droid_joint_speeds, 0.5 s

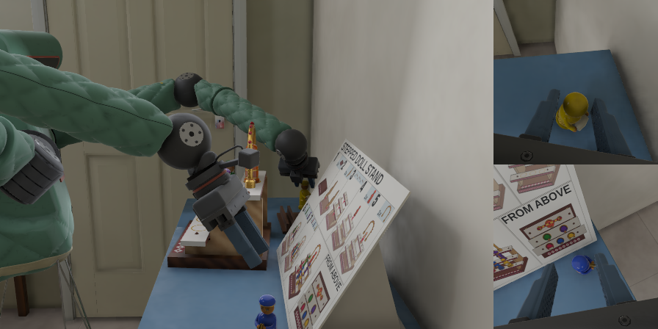R joints 41 136 -55 124 -90 42 47, 410 -801 166, 44 -34 -83, -61 -80 0, 44. L joints 106 -5 -109 78 -107 100 124, 845 -201 83, 51 50 -70, 71 -71 1, 38. Torso joints 446. Camera 119 -1446 468, 38 90 -22, 92 -39 -1

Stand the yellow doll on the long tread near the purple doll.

[0.00, 0.00, 0.00, 0.00, 0.00, 0.00, 0.00, 0.60, 0.01, 0.00, 0.00, 0.00, 0.01, 0.01, -0.01, 0.83, 0.000]
